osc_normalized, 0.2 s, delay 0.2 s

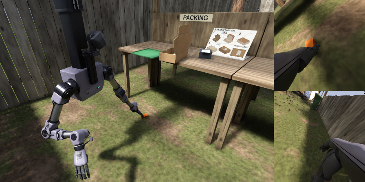R 360 -410 429, 7 0 -100, 74 -68 5, 96, tips 15 -12 123, 26 105 124, 5 106 125, -16 106 122, -40 102 103. L 149 586 52, -9 -32 -94, -27 -91 33, 28, tips 55 -104 75, 30 -140 101, 5 -154 101, -20 -144 98, -44 -123 85. Base. Camera 976 -760 1332, -46 75 -48, 86 51 -3

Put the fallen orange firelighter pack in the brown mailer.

[0.000, 0.000, 0.000, 0.000, 0.000, 0.000, -1.00, 0.000, 0.000, 0.000, 0.000, 0.000, 0.000, 0.000, 0.000, 0.000, 0.000, 0.000, 0.000, 0.000, 0.000, 0.000, 0.001, 0.001, -0.004, 0.000, 0.000, 0.000, 0.43, 0.000, 0.000, 0.000, 0.000, -0.013, -0.013, 0.000, 0.000, 0.000, 0.000, 0.000, 0.000, 0.000, 0.000, 0.000, 0.000, 0.000, 0.000]
